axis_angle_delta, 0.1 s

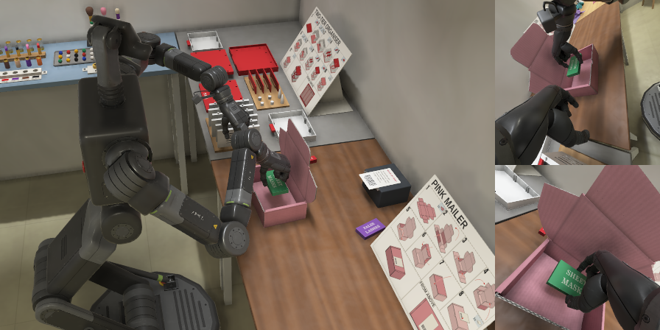R 465 -3 888, 0 0 -100, 100 7 0, 33, tips 15 14 124, 15 78 125, 6 45 63, -10 42 56, -22 41 51. L 376 203 914, 0 0 -100, -55 83 0, 34, tips 15 -13 125, 15 -80 125, 7 -44 74, -10 -41 66, -21 -39 59. Base. Camera 46 -1278 2088, 19 74 -65, 97 -24 1

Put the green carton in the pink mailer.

right position: 0.0 0.0 -1.1; gripper: 1.8; thumb: 0.1 1.2 -0.1; index: 0.1 -1.2 -0.2; middle: 0.0 -0.1 0.1; ring: -0.1 0.0 0.1; little: 0.1 -0.1 0.1
left position: 0.0 0.0 0.0; gripper: 3.4; thumb: 0.0 0.1 0.0; index: 0.0 0.0 0.0; middle: 0.0 0.0 0.0; ring: 0.0 0.0 -0.1; little: 0.0 0.0 0.0
base: 0.0 0.0 0.0
